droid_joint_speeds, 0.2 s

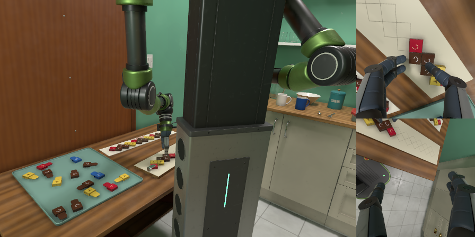R joints -8 -56 141 19 -85 30, 203 -179 243, 56 0 -83, 72 -49 48, 126, tips 0 -75 146, 12 74 147, -12 74 147. L joints -30 -2 82 14 -112 21, 335 42 66, 8 -6 -99, -98 17 -9, 39, tips 0 28 145, 12 -27 147, -12 -28 147. Torso joints 827. Base. Camera -675 320 570, 90 -30 -31, -30 -95 5

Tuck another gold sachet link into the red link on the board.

[0.07, 0.01, 0.00, 0.00, -0.03, -0.06, 0.00, 0.000, 0.000, 0.000, 0.000, 0.000, 0.000, 0.000, 0.000, 0.000, 0.66, -0.42, 0.48, -0.63, -0.01, -0.90, 0.69, 0.000, 0.000, 0.000, 0.000, 0.000, 0.000, 0.000, 0.000, 0.000, 0.000, 0.000, 0.000, 0.00]
